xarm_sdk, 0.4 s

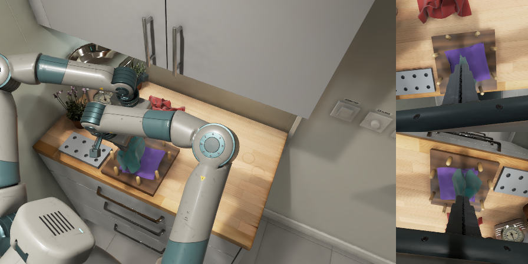R 467 124 220, 30 1 -95, -4 100 0, 2. L 571 129 220, 15 1 -99, 5 -100 0, 2. Base. Camera 17 -306 1092, 57 20 -79, 41 -91 6
right.set_servo_cartesian([467.0, 123.7, 220.1, -179.9, 17.4, -177.5])
right.set_gripper_position(13)
left.set_servo_cartesian([571.1, 129.0, 220.4, -179.8, -8.5, 2.6])
left.set_gripper_position(15)
base.move(0.0, 0.0, 0.0)

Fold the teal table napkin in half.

right.set_servo_cartesian([485.1, 172.0, 192.2, -179.8, 17.7, -176.8])
right.set_gripper_position(20)
left.set_servo_cartesian([589.1, 179.0, 192.8, -180.0, -8.6, 3.3])
left.set_gripper_position(33)
base.move(0.0, 0.1, 0.0)
